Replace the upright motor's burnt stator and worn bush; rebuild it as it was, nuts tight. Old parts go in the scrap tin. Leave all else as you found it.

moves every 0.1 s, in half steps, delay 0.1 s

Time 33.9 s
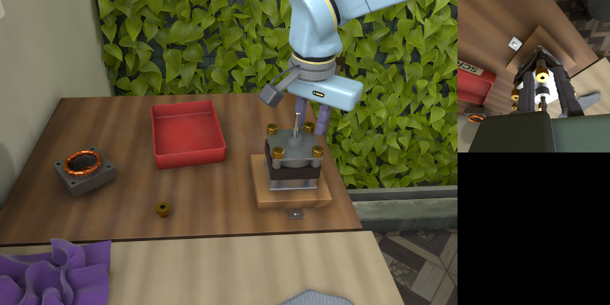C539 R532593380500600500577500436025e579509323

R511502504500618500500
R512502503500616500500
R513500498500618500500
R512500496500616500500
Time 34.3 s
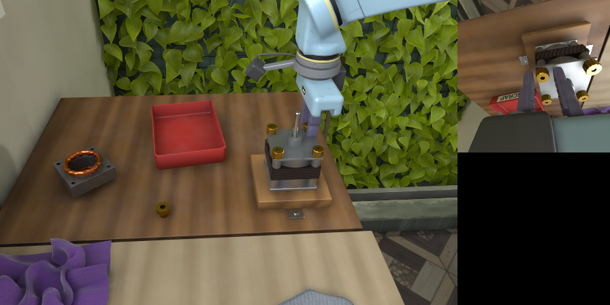C539 R534593381500600500499500400025e573513316

R511500494500616500500
R510500493500614500500
R504500492500596500500
R498502491500574500474
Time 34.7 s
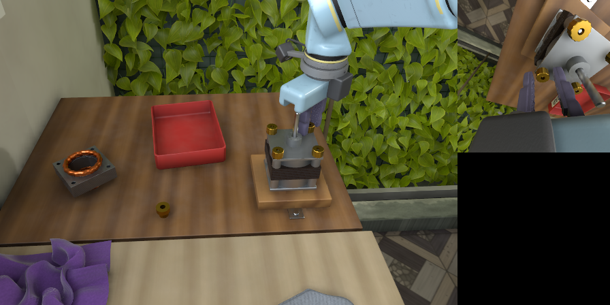C539 R537593380500600500422500437025e565520307

R496502495500540500500
R498500497500508500500
R498498501500472500500
R498500504500440500500
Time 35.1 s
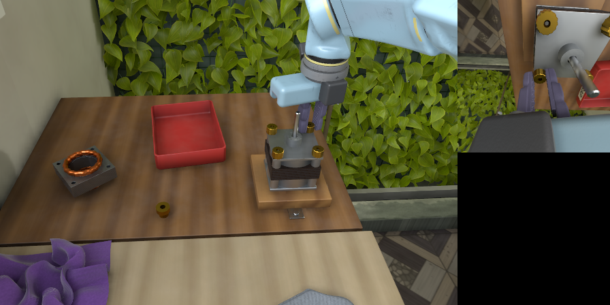C539 R536593379500600500406500466016e561525304

R496500505500412500500
R495500506500392500500
R494500505500382500500
R492500503500384500500
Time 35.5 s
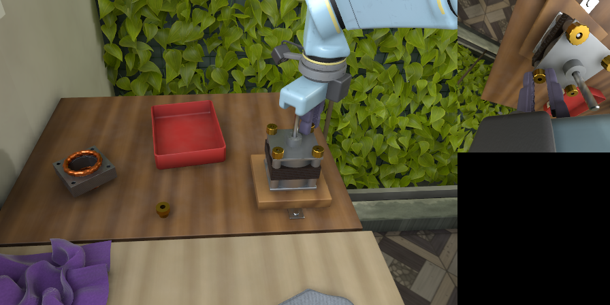C539 R535593380500600500442500418015e567518309

R491500502498384501500
R492500499497384500500
R492500496500384500500
R491500494500382500500
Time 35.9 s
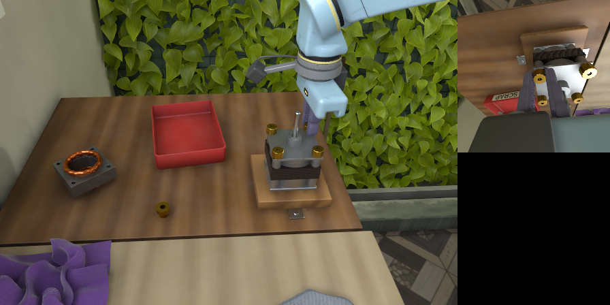C539 R534593380500600500527500404015e576511318

R492500493500382500500
R494500492498384501500
R497498490497384500500
R497498490500384500500
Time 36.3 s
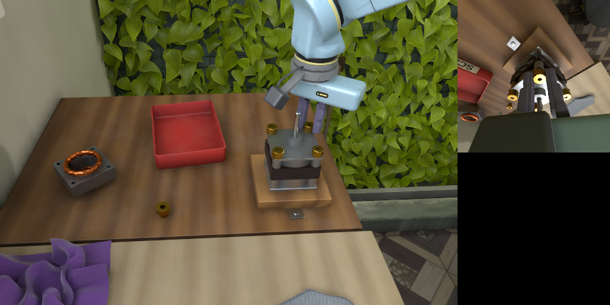C539 R532593379500600500592500460015e582508325

R500498490500382500500
R503498490500382500500
R504498492500386500500
R506498491499388498500
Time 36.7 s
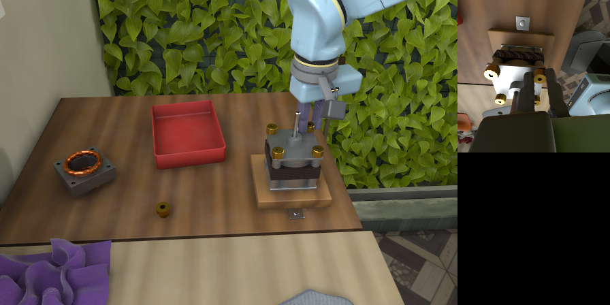C539 R532593378500600500589500546015e587505330

R507498492499388498500
R508498494500390500500
R508498497498390501500
R509498498497392500500
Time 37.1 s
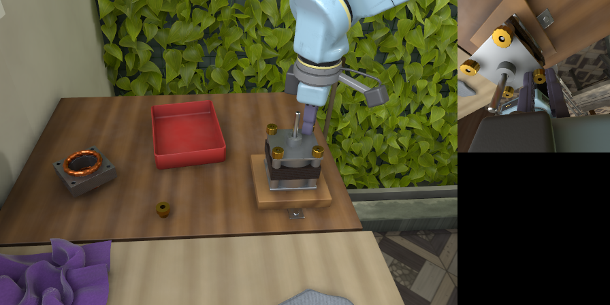C539 R534593377500600500524500597015e592504334

R507498500500394500500
R508500501500394500500
R507500502500394500500
R506500505500394500500
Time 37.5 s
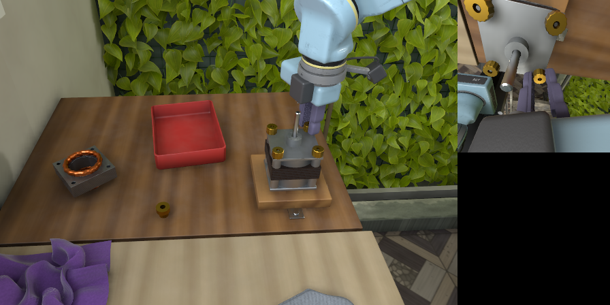C539 R535593377500600500446500584015e596503338

R505498506498394501500
R502498506497394500500
R502500506500396500500
R499500506500410500500
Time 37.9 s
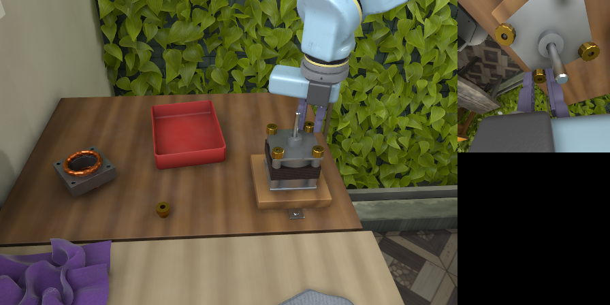C539 R536593378500600500402500520015e598503343

R499500506500428500500
R500500503500458500500
hold
hold
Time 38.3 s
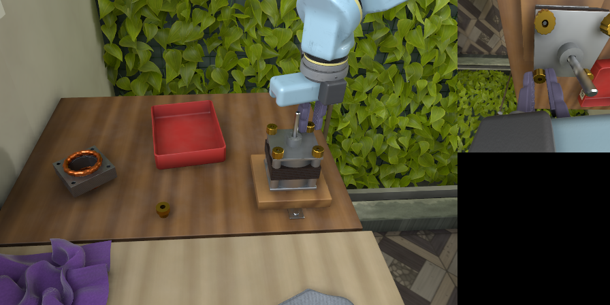C539 R536593379500600500405500468015e600503346

hold
R500500500500500500510
R503500500500506500500
R506500498500530500500
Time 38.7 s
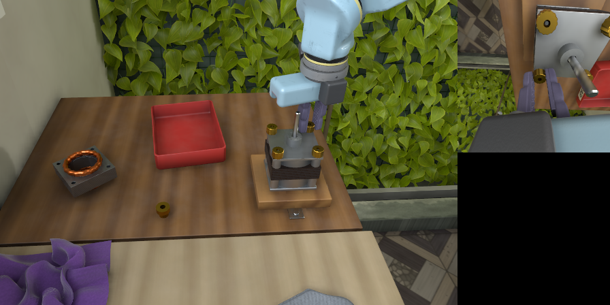C539 R536593379500600500406500467018e600503346

R506500495500558500500
R504498492500582500500
R500500490500598500500
R497500490500606500500
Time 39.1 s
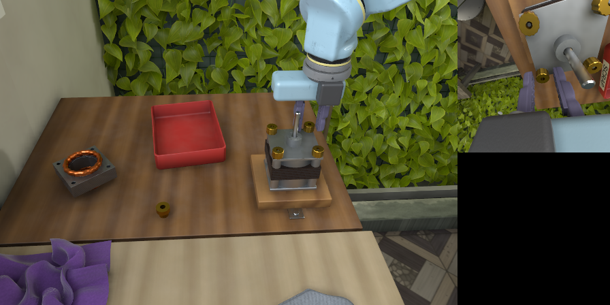C539 R537593378500600500400500505025e600503343

R496500491500608500500
R494500492500606500500
R491500492500606500500
R488500494500608500500
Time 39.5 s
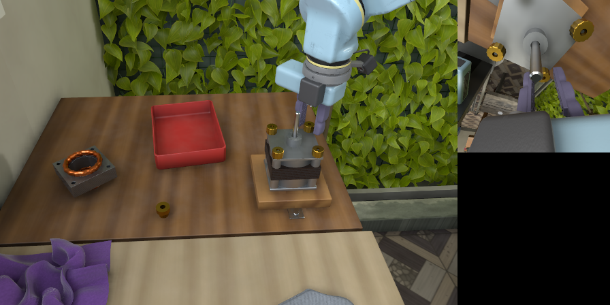C539 R536593376500600500434500575025e597502339

R488500497502608499500
R490502500500608497500
R488500501500608500500
R488500504500610500500
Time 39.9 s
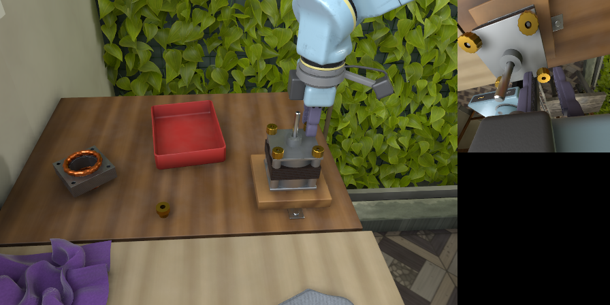C539 R534593375500600500510500600025e593503334

R489500506500612500500
R492500509500612500500
R494500509500614500500
R496500511500616500500
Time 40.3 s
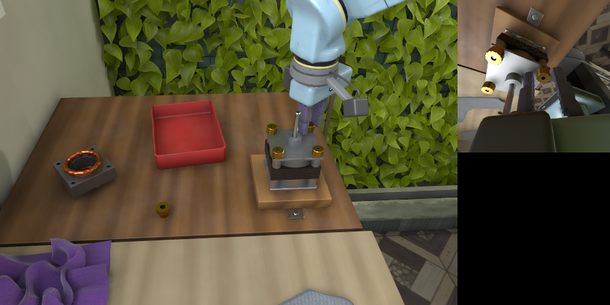C539 R532593376500600500580500559025e588505331

R497500512499618498500
R501500514499618498500e470516473
R504502512500616500500e471516472
R506500511502616499500
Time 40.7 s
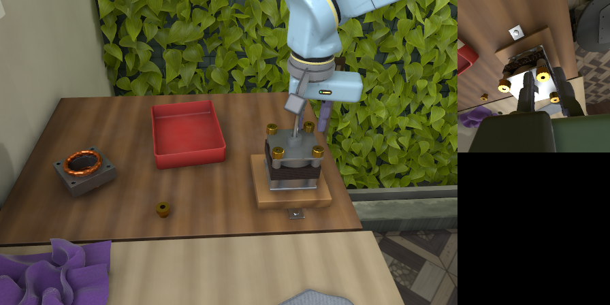C539 R531593379500600499597500475025e582508326

R510500510500618500500
R510500507500618500500
R512500503500616500500
R511500502500618500500
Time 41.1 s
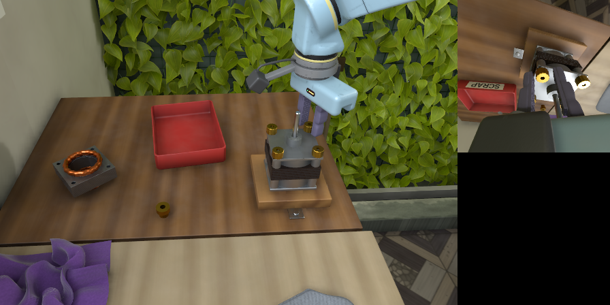C539 R533593381500600500542500409025e577511320

R512500499500618500500
R513502498499616498500
R511502494500616500500
R508500494502614499500
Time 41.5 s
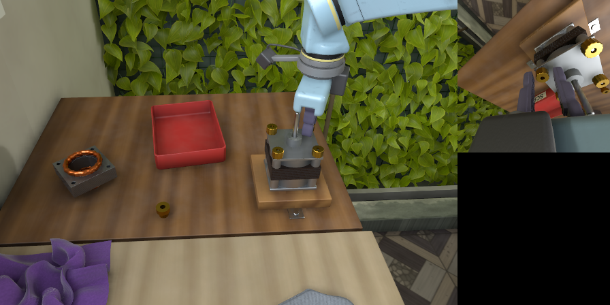C539 R536593381500600499457499410025e570516312

R503500490500598500500
R498500491500574500474
R498500494500542500500
R498500497500510500500
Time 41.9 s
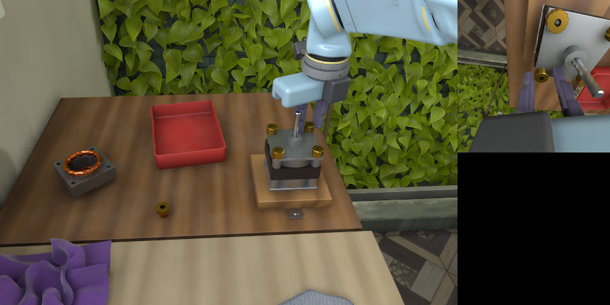C539 R536593379500600500408500461025e562524305

R498500501500480500500
R498500504500454500500
R496500505500420500500
R495500506500394500500
